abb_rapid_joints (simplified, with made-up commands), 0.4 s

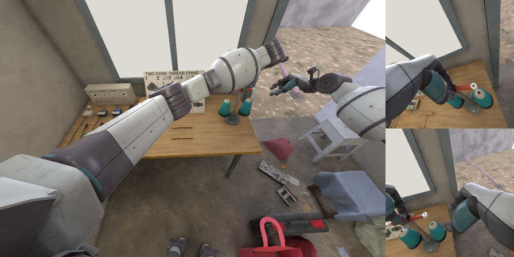R joints 66 53 -58 81 83 -38 40, 851 -299 281, 12 66 -74, 98 -17 0, 20, tips 21 30 153, 23 86 154, 8 54 93. L joints 79 -2 -64 61 21 -99 82, 849 -127 288, 0 0 -100, -83 -56 0, 11, tips 20 -35 153, 24 -78 155, 9 -56 79. Torso joints 558. Base. Camera 117 15 752, 61 13 -78, 20 -98 0
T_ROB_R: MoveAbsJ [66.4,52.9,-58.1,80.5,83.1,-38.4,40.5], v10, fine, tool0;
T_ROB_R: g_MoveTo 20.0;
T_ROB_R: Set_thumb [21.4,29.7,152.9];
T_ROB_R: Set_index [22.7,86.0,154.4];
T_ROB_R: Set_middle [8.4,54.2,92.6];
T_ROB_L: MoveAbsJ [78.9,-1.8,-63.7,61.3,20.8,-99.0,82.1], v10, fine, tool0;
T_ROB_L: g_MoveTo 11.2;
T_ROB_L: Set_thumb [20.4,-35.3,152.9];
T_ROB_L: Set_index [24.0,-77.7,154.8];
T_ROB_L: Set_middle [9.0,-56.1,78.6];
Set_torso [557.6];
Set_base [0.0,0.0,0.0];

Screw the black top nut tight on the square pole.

T_ROB_R: MoveAbsJ [66.3,52.9,-58.2,80.4,83.1,-38.3,40.4], v10, fine, tool0;
T_ROB_R: g_MoveTo 20.5;
T_ROB_R: Set_thumb [21.6,29.5,152.9];
T_ROB_R: Set_index [22.6,85.7,154.3];
T_ROB_R: Set_middle [8.4,54.5,92.2];
T_ROB_L: MoveAbsJ [79.7,-1.9,-65.3,60.7,22.3,-98.9,83.5], v20, fine, tool0;
T_ROB_L: g_MoveTo 0.0;
T_ROB_L: Set_thumb [24.0,-47.3,149.9];
T_ROB_L: Set_index [25.4,-66.4,151.7];
T_ROB_L: Set_middle [9.0,-56.1,78.5];
